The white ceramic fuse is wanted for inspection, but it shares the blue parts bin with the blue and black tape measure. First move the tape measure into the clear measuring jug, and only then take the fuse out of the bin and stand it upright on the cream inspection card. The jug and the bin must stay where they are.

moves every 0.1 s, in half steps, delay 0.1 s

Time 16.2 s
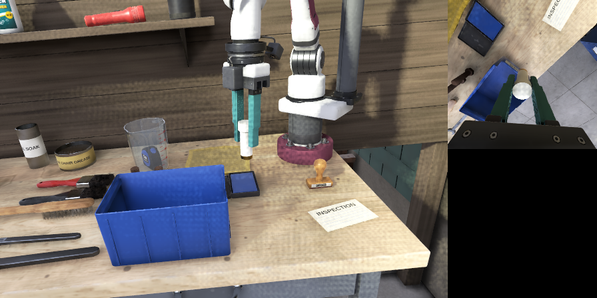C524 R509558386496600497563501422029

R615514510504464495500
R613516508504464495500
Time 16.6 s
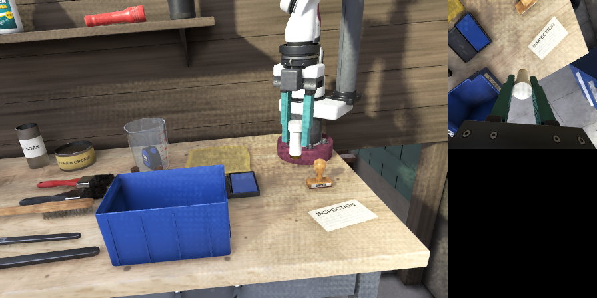C524 R533561388498600499581501442029

R605540510502468497500
R587564507502474494500
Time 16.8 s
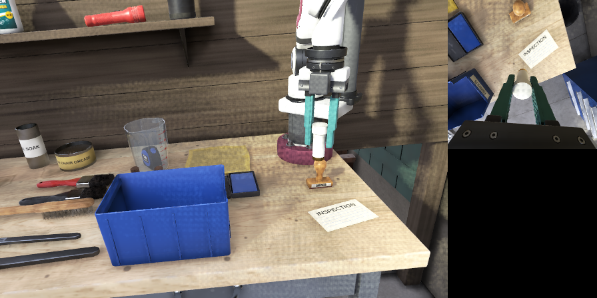C524 R544564389498600499588502453029

R564582504501480496500
R538586503500488497500
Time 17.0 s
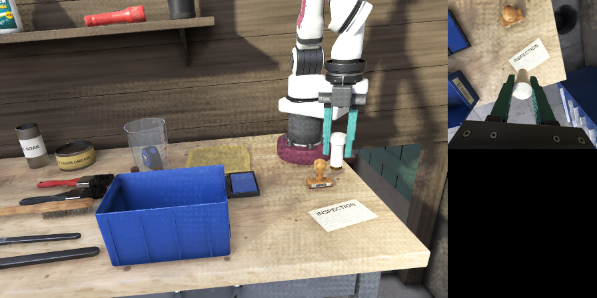C524 R553571390499600500592501461029

R516580502
R504564501
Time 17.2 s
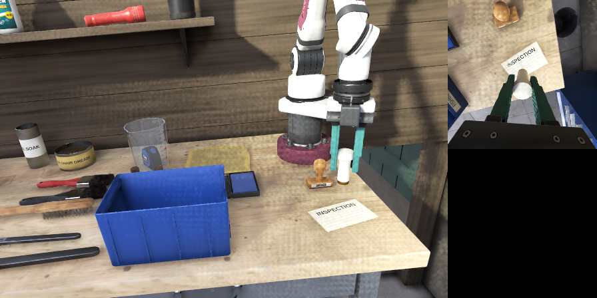C524 R556580390499600500593501464029

R502544501
R500522500
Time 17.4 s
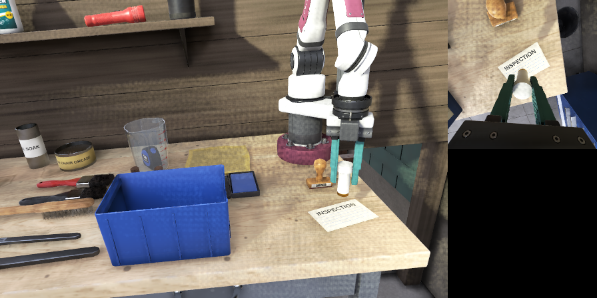C524 R556587390500600500593500464029

hold
hold
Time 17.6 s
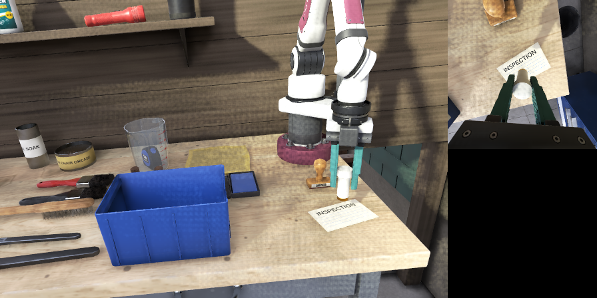C524 R556589390500600500593500464029

hold
R500512500
R500526500
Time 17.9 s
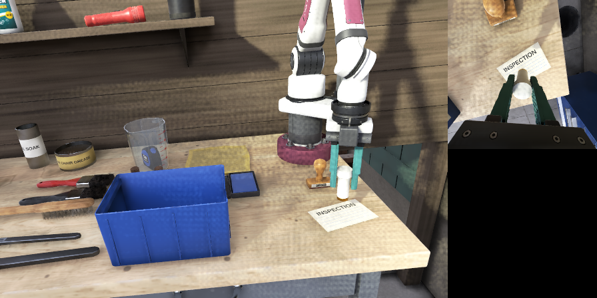C524 R556589390500600500593500464029

R500536500
R500538500
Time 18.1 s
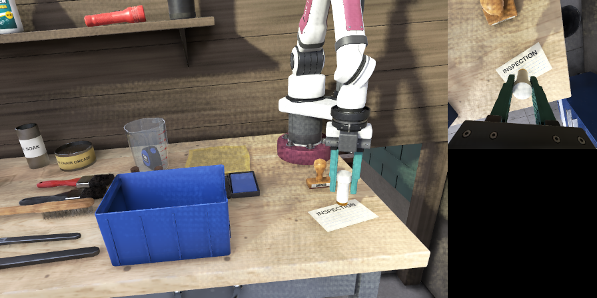C524 R556592390500600500593500464029

R500530500
R500520500
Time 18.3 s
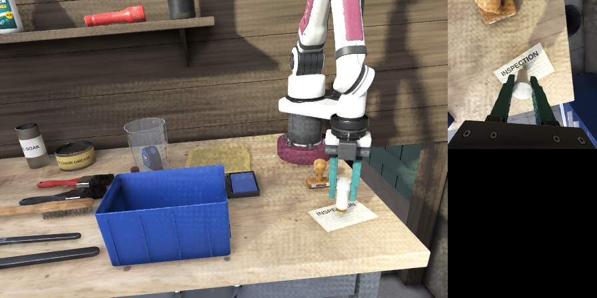C524 R556596390500600500593500464029

R500510500
R500504500
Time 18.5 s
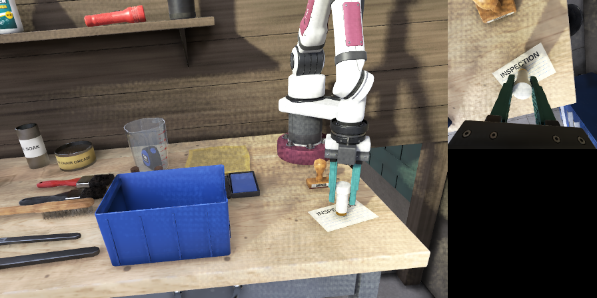C524 R556598390500600500593500464029

hold
hold
R500500500500500500518
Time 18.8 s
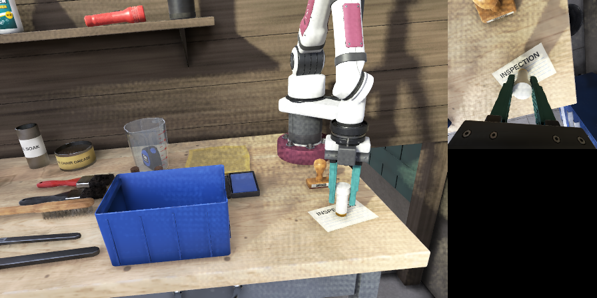C524 R556598390500600500593500464029

hold
hold
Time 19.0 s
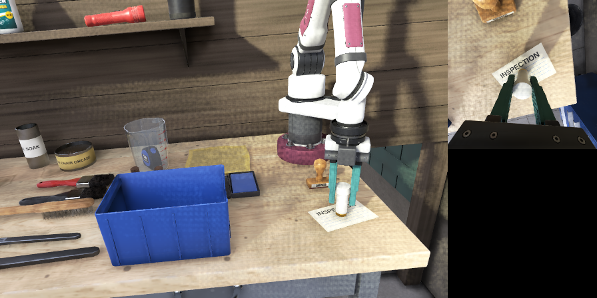C524 R556598390500600500593500464031

hold
R500496500500500500518
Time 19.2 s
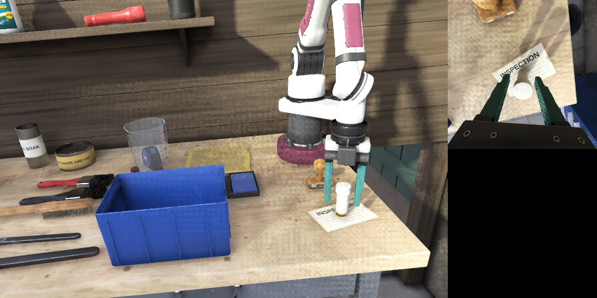C524 R556598390500600500593500464047

R500482500
R500464500500500500508
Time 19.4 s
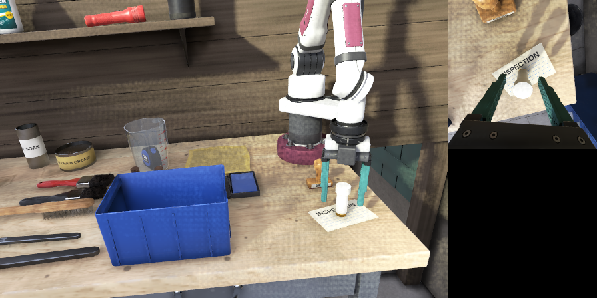C524 R556598390500600500593500464065

R500440500
R500420500500498500503
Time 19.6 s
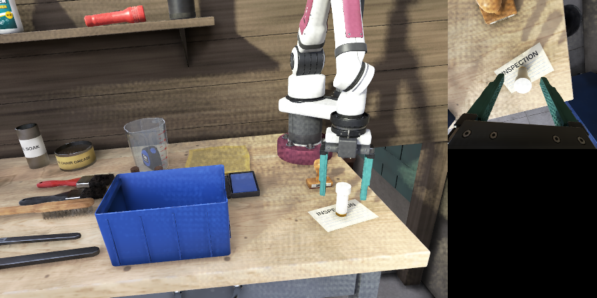C524 R556593390500600499593500464069

R500410500
R500410500503500500504
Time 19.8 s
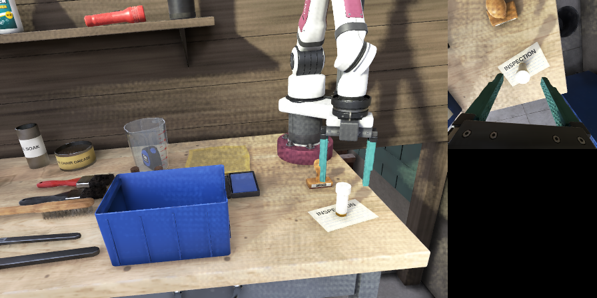C524 R556583390500600499594500465072

R500418500
R500432500500500500504
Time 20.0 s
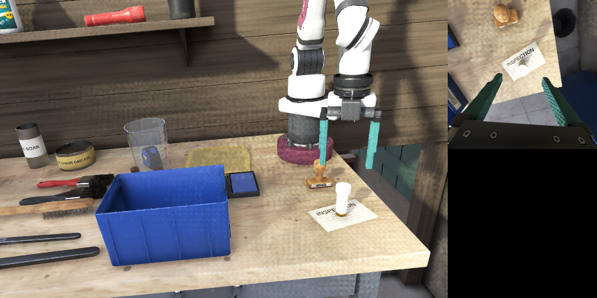C524 R556574390500600500594500465076

R500450500500500500500
R500466500
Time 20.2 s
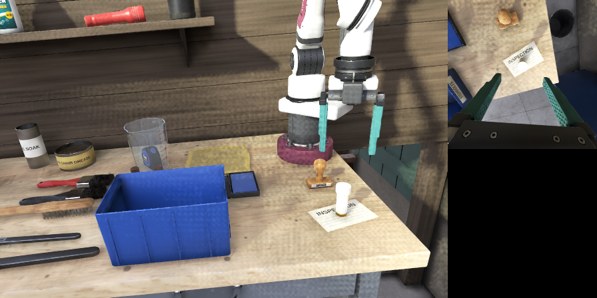C524 R556567390500600499594500465080

R500482500
hold
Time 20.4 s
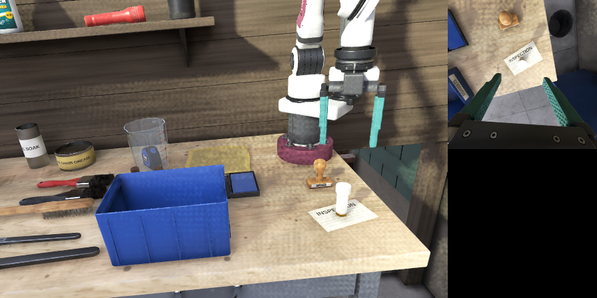C524 R556564390500600499594500465080

hold
hold
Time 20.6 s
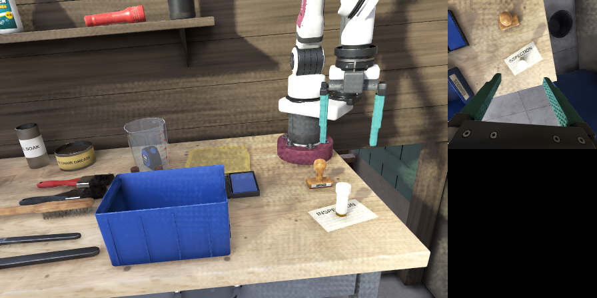C524 R556563390500600500594500465080

hold
hold
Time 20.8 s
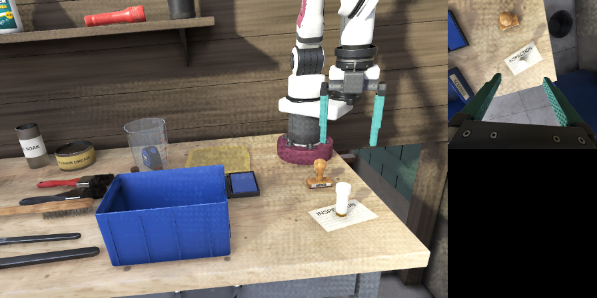C524 R556564390500600500594500465080

hold
hold
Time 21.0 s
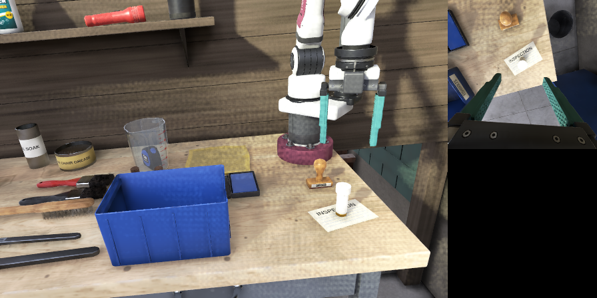C524 R556564390500600500594500465080

hold
hold
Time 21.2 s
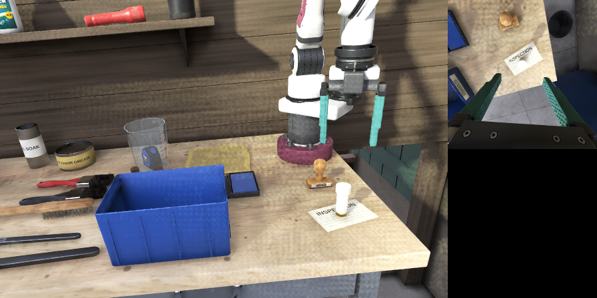C524 R556564390500600500594500465080

done
